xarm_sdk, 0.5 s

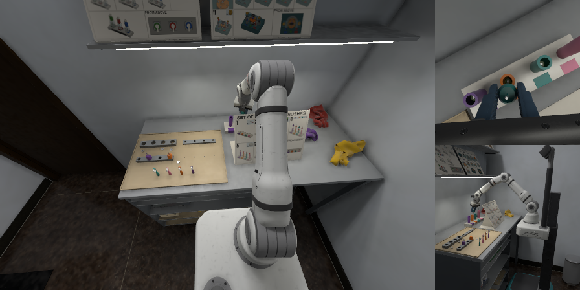R 755 -75 163, 36 -16 -92, -39 -92 0, 28. Base. Camera 0 145 759, 63 -4 -77, -7 -100 0
arm.set_servo_cartesian([754.6, -75.4, 163.4, 179.8, -23.1, -23.1])
arm.set_gripper_position(213)
base.move(0.0, 0.0, 0.0)

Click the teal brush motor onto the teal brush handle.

arm.set_servo_cartesian([769.2, -159.0, 162.3, 179.5, -23.2, -29.4])
arm.set_gripper_position(0)
